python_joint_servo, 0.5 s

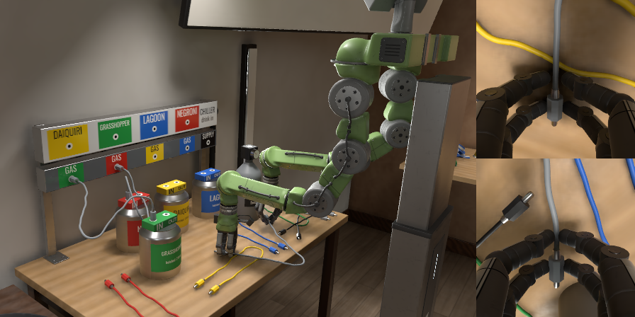R joints -32 -7 47 53 37 -114 20, 441 27 48, 0 -1 -100, 65 76 0, 3, tips 19 -8 148, 18 11 148, -18 14 147, -18 -13 146. L joints 14 -6 20 82 140 117 62, 439 291 15, 1 1 -100, -43 90 0, 11, tips 18 13 147, 18 -13 146, -18 -16 147, -18 15 147. Torso joints 787. Base. Camera -413 1390 767, 57 -77 -28, -80 -60 4
right.servo_j([-0.561, -0.115, 0.820, 0.917, 0.644, -1.983, 0.351])
right.gripper.move(0.003)
right.move_thumb(0.019, -0.008, 0.148)
right.move_index(0.018, 0.011, 0.148)
right.move_middle(-0.018, 0.014, 0.147)
right.move_ring(-0.018, -0.013, 0.146)
left.servo_j([0.249, -0.101, 0.351, 1.424, 2.450, 2.046, 1.075])
left.gripper.move(0.011)
left.move_thumb(0.018, 0.013, 0.147)
left.move_index(0.018, -0.013, 0.146)
left.move_middle(-0.018, -0.016, 0.147)
left.move_ring(-0.018, 0.015, 0.147)
torso.move(0.787)
base.move(0.000, 0.000, 0.000)

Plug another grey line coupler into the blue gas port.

right.servo_j([-0.561, -0.115, 0.820, 0.916, 0.644, -1.984, 0.352])
right.gripper.move(0.000)
right.move_thumb(0.019, 0.011, 0.138)
right.move_index(0.018, -0.016, 0.134)
right.move_middle(-0.018, -0.010, 0.135)
right.move_ring(-0.018, 0.009, 0.136)
left.servo_j([0.250, -0.102, 0.347, 1.424, 2.459, 2.037, 1.082])
left.gripper.move(0.004)
left.move_thumb(0.018, 0.015, 0.146)
left.move_index(0.018, -0.005, 0.147)
left.move_middle(-0.018, -0.015, 0.147)
